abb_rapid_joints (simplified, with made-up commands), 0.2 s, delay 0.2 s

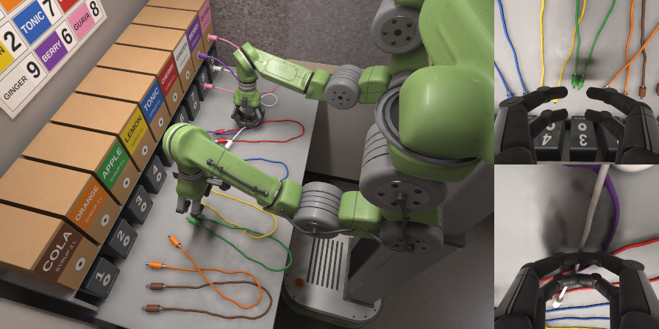R joints 10 -27 80 45 147 125 -56, 460 -219 873, -1 19 -98, -100 -7 0, 0, tips 18 1 128, 18 10 128, -18 5 131, -18 -4 131. L joints -3 -24 82 64 115 154 27, 481 180 997, 10 0 -99, 0 100 0, 24, tips 18 20 131, 18 -20 131, -18 -20 131, -18 20 131. Torso joints 750. Base. Camera 221 503 1721, 19 -53 -83, -96 -27 -4
T_ROB_R: MoveAbsJ [10.2,-27.4,80.5,45.1,147.0,124.8,-56.1], v10, fine, tool0;
T_ROB_R: g_MoveTo 0.0;
T_ROB_R: Set_thumb [18.1,0.8,128.2];
T_ROB_R: Set_index [18.4,10.3,128.0];
T_ROB_R: Set_middle [-18.4,5.4,130.9];
T_ROB_R: Set_ring [-18.4,-3.9,131.1];
T_ROB_L: MoveAbsJ [-2.5,-24.1,81.5,63.7,114.9,153.9,27.2], v10, fine, tool0;
T_ROB_L: g_MoveTo 24.2;
T_ROB_L: Set_thumb [18.4,20.3,130.8];
T_ROB_L: Set_index [18.4,-19.9,130.8];
T_ROB_L: Set_middle [-18.4,-19.9,130.8];
T_ROB_L: Set_ring [-18.4,20.0,130.8];
Set_torso [749.6];
Set_base [0.0,0.0,0.0];

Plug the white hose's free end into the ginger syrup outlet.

T_ROB_R: MoveAbsJ [10.7,-35.4,83.4,49.2,146.6,124.9,-61.8], v200, fine, tool0;
T_ROB_R: Set_thumb [18.1,15.7,116.3];
T_ROB_R: Set_index [18.4,-12.6,110.5];
T_ROB_R: Set_middle [-18.4,-24.4,106.0];
T_ROB_R: Set_ring [-18.4,25.6,104.8];
T_ROB_L: MoveAbsJ [-2.6,-23.9,81.3,63.6,114.9,153.8,27.3], v10, fine, tool0;
T_ROB_L: g_MoveTo 24.0;
T_ROB_L: Set_thumb [18.4,20.6,130.7];
T_ROB_L: Set_index [18.4,-19.4,130.3];
T_ROB_L: Set_middle [-18.4,-19.4,130.3];
T_ROB_L: Set_ring [-18.4,19.6,130.3];
